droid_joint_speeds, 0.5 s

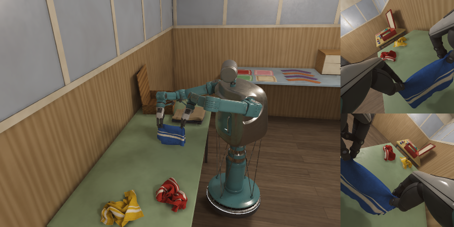R joints 83 23 -56 76 75 -74 -13, 617 -79 175, 1 1 -100, 55 84 1, 0, tips 16 33 124, 22 48 125, 4 48 126. L joints 116 2 -102 101 76 -105 157, 485 5 187, 21 -12 -97, -54 -84 -1, 0, tips 16 -37 125, 17 -51 126, 6 -45 63. Torso joints 254. Base. Camera 1053 1473 1040, -28 -86 -43, -94 33 -3

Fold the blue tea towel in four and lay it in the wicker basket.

[0.09, -0.01, 0.02, -0.03, -0.14, 0.02, 0.24, 1.00, 0.000, 0.000, 0.000, 0.000, 0.000, 0.000, 0.000, 0.000, 0.000, 0.10, 0.16, 0.01, -0.01, -0.15, 0.14, -0.41, 1.00, 0.000, 0.000, 0.000, 0.000, 0.000, 0.000, 0.000, 0.000, 0.000, 0.000, 0.000, 0.000, 0.000]
